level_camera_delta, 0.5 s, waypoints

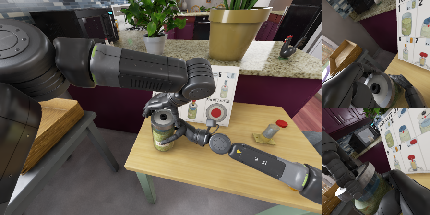R -12 405 322, -97 21 -12, -13 -3 99, 89, tips 13 -7 123, 18 100 126, 3 94 126, -13 96 122, -28 94 107. L -2 327 321, 0 100 1, 81 1 -59, 96, tips 15 12 123, 21 -106 124, 4 -106 125, -13 -107 122, -28 -104 103. Base. Camera 511, -2 65 76, 100 3 0

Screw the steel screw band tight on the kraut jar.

R501498500500500499485t502538500i500478503m501484499r501494500l500499500 L500499500500475500497t500491501i500504501m500504500r500504500l500503502 B500500500
